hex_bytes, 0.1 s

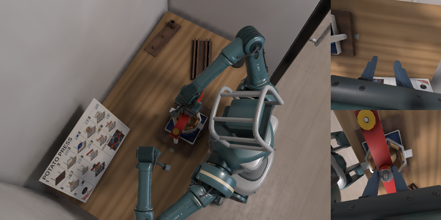R 61 1382 488, 0 100 0, -82 0 57, 31. L -104 1394 249, 1 100 -1, -63 0 -78, 39. Base. Camera 1607, -3 94 34, 100 3 0

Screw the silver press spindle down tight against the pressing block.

80080080080080080095B800800800800800800A56800800800
